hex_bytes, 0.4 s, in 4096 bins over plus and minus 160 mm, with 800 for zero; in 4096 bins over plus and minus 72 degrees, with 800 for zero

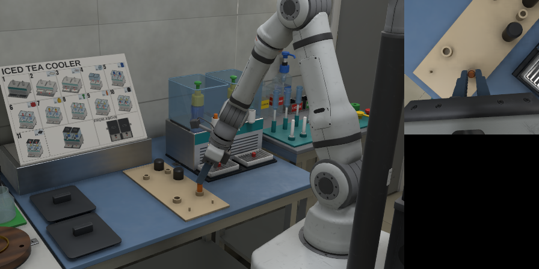R 11 628 1303, -39 92 6, 16 0 99, 15. Camera 691, 1 35 94, 100 -2 0

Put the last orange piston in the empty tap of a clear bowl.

81E8007BB800800800FF4
